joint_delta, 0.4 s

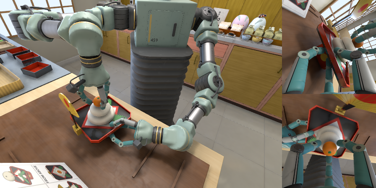R joints 92 58 -85 118 132 -117 -111, 427 -288 166, 0 0 -100, -86 -51 0, 48, tips 0 -32 146, 28 16 146, -28 16 146. L joints 57 -3 -74 45 -56 71 -120, 484 -235 74, -30 -94 -13, -5 -12 99, 28, tips 0 23 146, 19 -11 147, -18 -11 147. Torso joints 347. Base. Camera 816 -183 515, -77 10 -63, 8 100 5

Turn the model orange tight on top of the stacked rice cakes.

R500500500500500500500501t500500500i501500501m500500500 L500499500499500500499485t500494500i493504500m508505500
